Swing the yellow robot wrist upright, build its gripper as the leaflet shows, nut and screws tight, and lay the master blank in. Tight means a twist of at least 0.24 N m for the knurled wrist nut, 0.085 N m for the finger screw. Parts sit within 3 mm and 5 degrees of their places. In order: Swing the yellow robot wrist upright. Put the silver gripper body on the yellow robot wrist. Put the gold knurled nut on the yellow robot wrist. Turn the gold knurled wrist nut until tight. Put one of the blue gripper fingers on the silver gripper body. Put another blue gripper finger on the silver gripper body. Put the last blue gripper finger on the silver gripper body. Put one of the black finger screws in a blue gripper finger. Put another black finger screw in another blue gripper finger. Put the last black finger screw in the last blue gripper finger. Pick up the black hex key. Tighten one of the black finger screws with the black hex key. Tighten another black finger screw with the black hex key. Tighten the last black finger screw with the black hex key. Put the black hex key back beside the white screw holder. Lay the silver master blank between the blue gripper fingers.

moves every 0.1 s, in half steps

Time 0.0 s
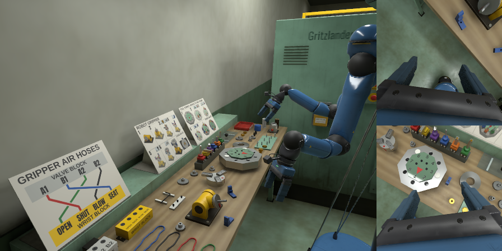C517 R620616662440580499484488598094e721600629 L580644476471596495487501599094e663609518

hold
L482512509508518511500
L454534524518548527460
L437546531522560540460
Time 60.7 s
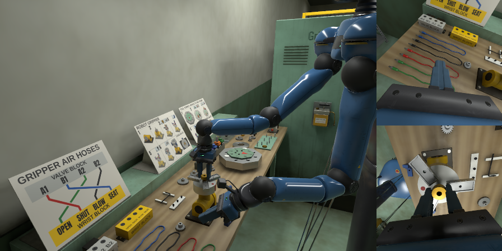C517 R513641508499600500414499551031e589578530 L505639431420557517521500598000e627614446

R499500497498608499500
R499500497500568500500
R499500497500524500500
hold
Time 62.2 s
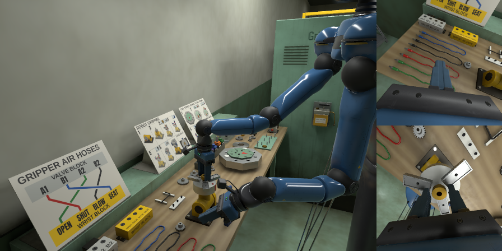C517 R513641507500600500451500587041e589578530 L505639431420557517521500598000e627614446

R501498498500480500500
R499498497500436500500
R499500497500400500500
R501500498500386500500
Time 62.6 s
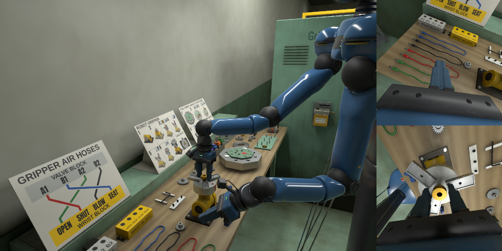C517 R512641507500600500413500550041e589578530 L505639431420557517521500598000e627614446

R502500501500384500500
R500500500500382500500
R500500500500382500500
R500498500500384500500
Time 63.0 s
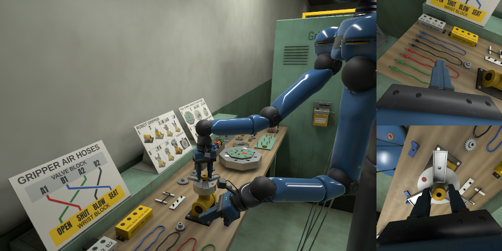C517 R512641507499600500407500464041e589578530 L505639431420557517521500598000e627614446

R502498501500384500500
R502500501502384501500
R500500500502382501500
R500500500500382500500
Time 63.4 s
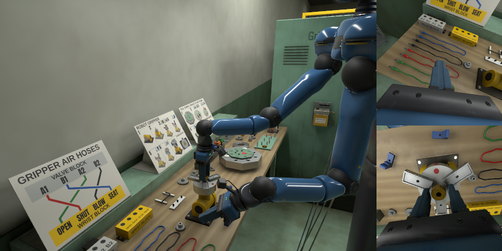C517 R512641507499600500469500405041e590579530 L505639431420557517521500598000e627614446

R500498500500384500500
R500500500502384501500
R500500500502384501500
R502500501501384498500
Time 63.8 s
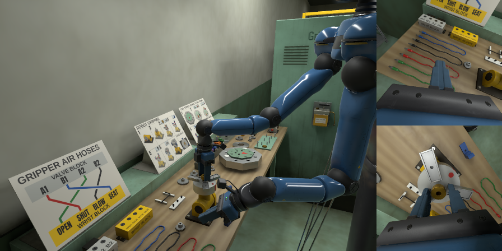C517 R512641507499600500554500416041e590579530 L505639431420557517521500598000e627614446

R502498501501382498500
R500498500502382501500
R500500500502384501500
R500500500500384500500
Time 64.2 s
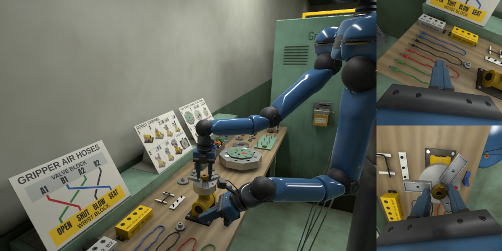C517 R513641507500600500599500488041e589578530 L505639431420557517521500598000e627614446

R500498500500384500500
R500498500502384501500
R501500498502382501500
R501500498500382500500
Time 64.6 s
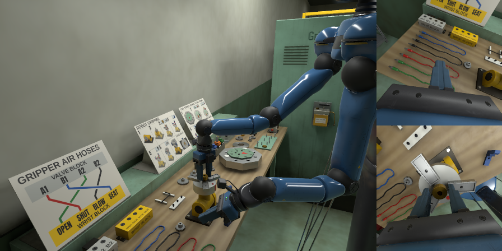C517 R512641507500600500572500570041e589578530 L505639431420557517521500598000e627614446

R502500501500384500500
R499498502500384500500
R500500500502402501460
R500500500500446500500
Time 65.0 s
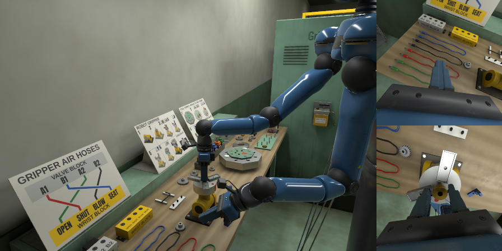C517 R512641507499600500503500600041e589578530 L505639431420557517521500598000e627614446

hold
hold
hold
hold
hold
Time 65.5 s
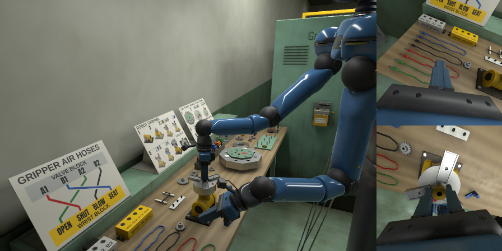C517 R512641507500600500501500600031e589578530 L505639431420557517521500598000e627614446

hold
R501498498500550500500
R501498498500598500500
R501498498499616502500
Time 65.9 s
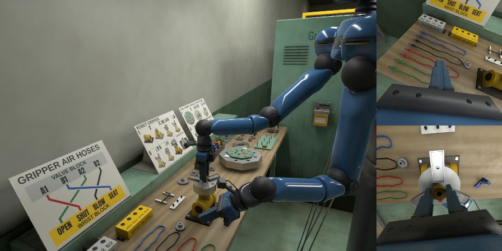C517 R512641507500600500546500589031e589578530 L505639431420557517521500598000e627614446

R502498496499618502500
R502498496500618500500
R502498496498618499500
R500498496497618501500
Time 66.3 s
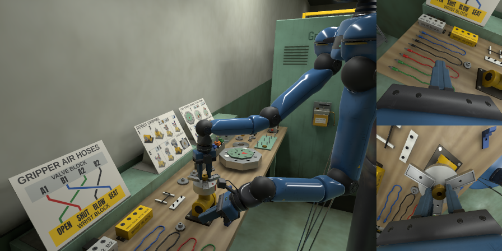C517 R513641507500600500598500520031e589578530 L505639431420557517521500598000e627614446

R500498496498618499500
R500498496498616499500
R500498496497616501500
R500498496497618501500
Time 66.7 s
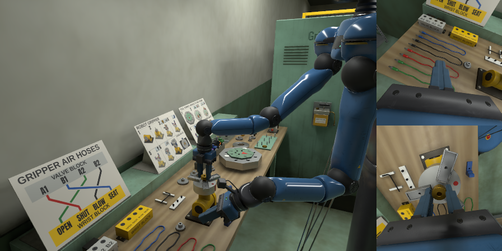C517 R513641507499600500578500437031e589578530 L505639431420557517521500598000e627614446

R499498497497618501500
R499498497498618499500
R499498497497618501500
R499498497497618501500
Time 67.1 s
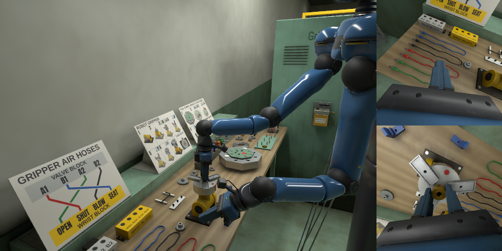C517 R513641507499600500500500400031e589578530 L505639431420557517521500598000e627614446

R499498497497616501500
R499498497497616501500
R499498497497618501500
R499498497497618501500
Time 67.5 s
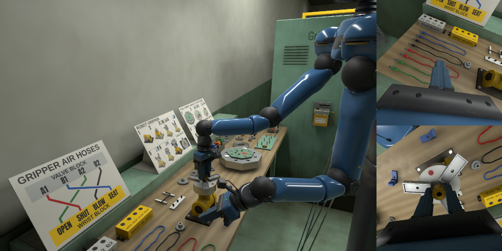C517 R513641507500600500422500437031e589578530 L505639431420557517521500598000e627614446

R499498497497616501500
R499498497499616502500
R499498497499618502500
R501498498499618502500
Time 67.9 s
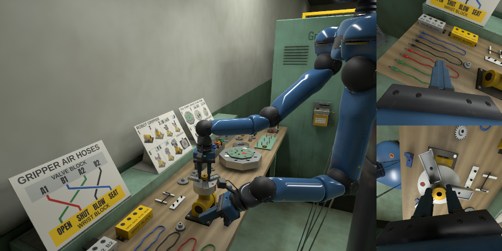C517 R513641507500600501402500520031e589578530 L505639431420557517521500598000e627614446

R501498498499616502500
R501498498499616502500
R501498498499608502500
R501498498499568502500
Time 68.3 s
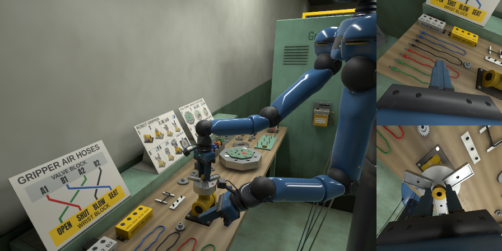C517 R512641507500600500447500585031e589578530 L505639431420557517521500598000e627614446

R501498498499524502500
R501498498500504500500
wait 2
R501498498500498500515
R501498498500498500510
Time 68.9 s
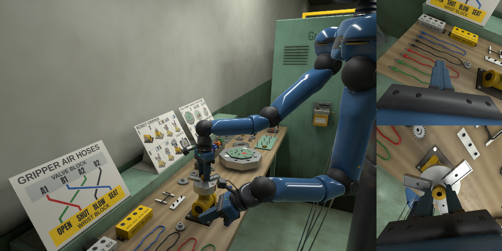C517 R512641507500600500451500587031e589578530 L505639431420557517521500598000e627614446

hold
hold
R501500498500500500500
hold
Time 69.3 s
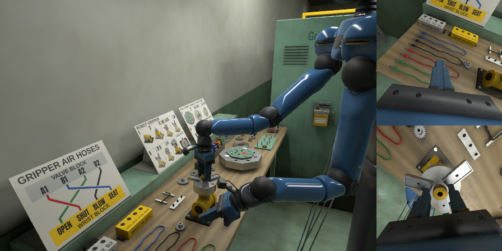C517 R512641507500600500451500587041e589578530 L505639431420557517521500598000e627614445

R502500501500492500500
R501500503500450500500
R501500503500406500500
R500498500500388500500
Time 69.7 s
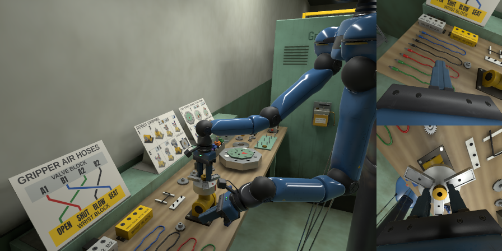C517 R512641507499600500423500564041e589578530 L505639431420557517521500598000e627614446

R501498498502384501500
R500500500502382501500
R500500500501384498500
R500498500501384498500
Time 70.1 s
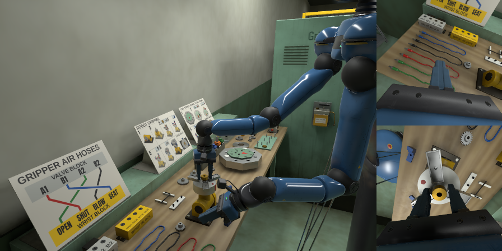C517 R512641507500600500402500481041e589578530 L505639431420557517521500598000e627614446

R500498500500384500500
R502500501500384500500
R502500501500384500500
R500500500500382500500
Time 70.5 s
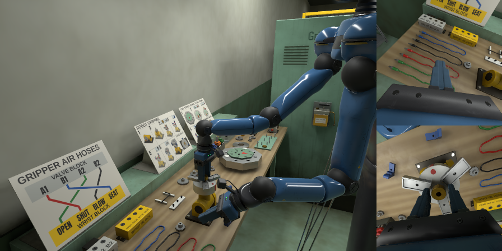C517 R513641507499600500452500412041e589578530 L505639431420557517521500598000e627614446

R500500500502382501500
R500498500502384501500
R500500500500384500500
R500500500500384500500
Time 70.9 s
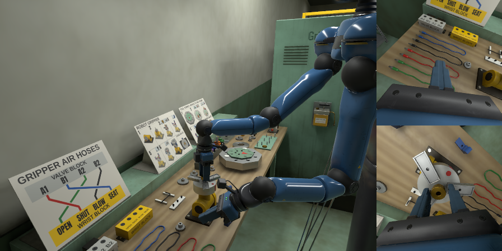C517 R512641507499600499538500408041e589578530 L505639431420557517521500598000e627614446

R502500501502384501500
R502498501502382501500
R500498500503382499500
R500500500503384499500
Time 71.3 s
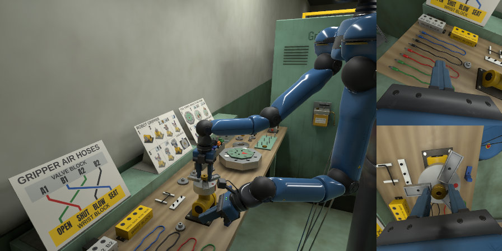C517 R512641507499600500596500471041e589578530 L505639431420557517521500598000e627614446

R501500498500384500500
R501500498500384500500
R500498500500382500500
R500498500500382500500
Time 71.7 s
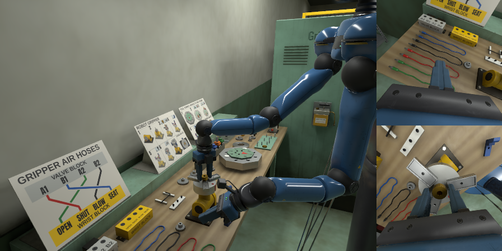C517 R512641507500600500583500556041e589578530 L505639431420557517521500598000e627614446

R502500501502384501500
R502500501502384501500
R500500500500392500460
R500498500500432500500
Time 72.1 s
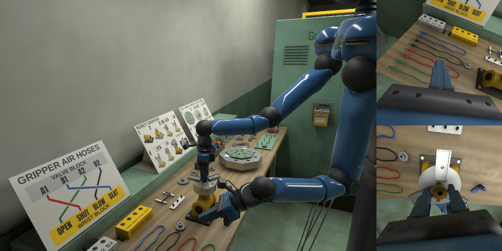C517 R513641507500600500512500599041e589578530 L505639431420557517521500598000e627614446

R500500500500476500500
R500500500
hold
hold
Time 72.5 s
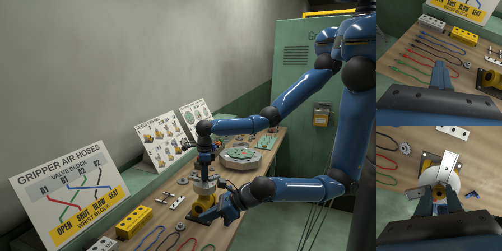C517 R513641507500600500501500600031e589578530 L505639431420557517521500598000e627614446

hold
hold
R499498497500548500500
R499498497500594500500
R499498497499610502500
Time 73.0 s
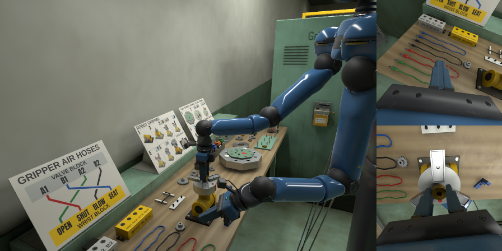C517 R513641507500600500544500590031e589578530 L505639431420557517521500598000e627614446

R499498497499612502500
R499498497497614501500
R499498497497614501500
R499498497497614501500
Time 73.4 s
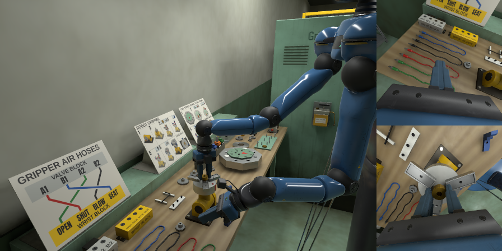C517 R513642507500600500597500526031e589578530 L505639431420557517521500598000e627614446

R499498497499614502500
R499498497499612502500
R499498497497612501500
R501498498497614501500
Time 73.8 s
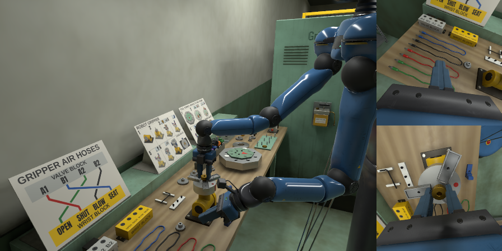C517 R512642507499600500583500445031e589578530 L505639431420557517521500598000e627614446

R501498498499614502500
R501498498500612500500
R501498498498612499500
R501498498498612499500
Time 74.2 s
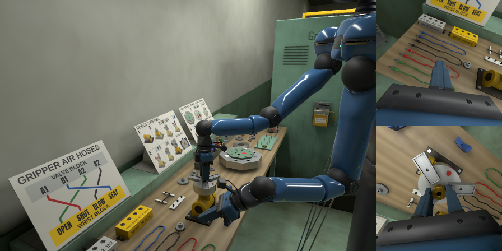C517 R512642507499600500513500401031e589578530 L505639431420557517521500598000e627614446

R501498498497612501500
R501498498497612501500
R502498496498612499500
R502498496498612499500
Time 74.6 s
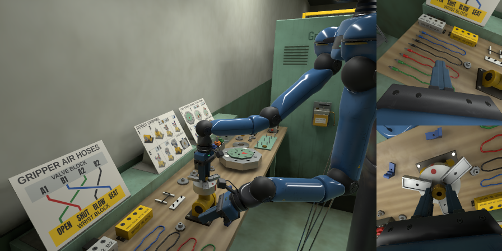C517 R512642507500600500434500425031e589578530 L505639431420557517521500598000e627614446

R502498496497604501500
R501498498499564502500
R501498498500522500500
hold
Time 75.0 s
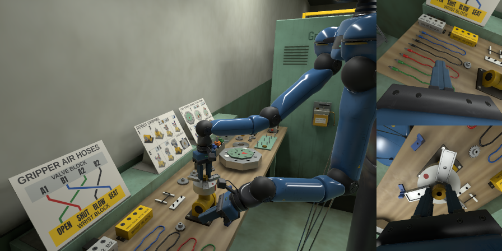C517 R512642507499600501410500456031e589578530 L505639431420557517521500598000e627614446

hold
R500498496500500500515
R500498496500500500510
hold
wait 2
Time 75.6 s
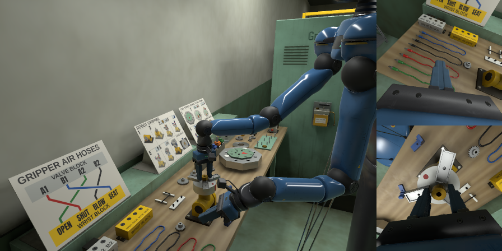C517 R512641507499600500410500456046e589578530 L505639431420557517521500598000e627614446

R502500501
R501500503500494500500
R501500503500470500500
R501500503500444500500
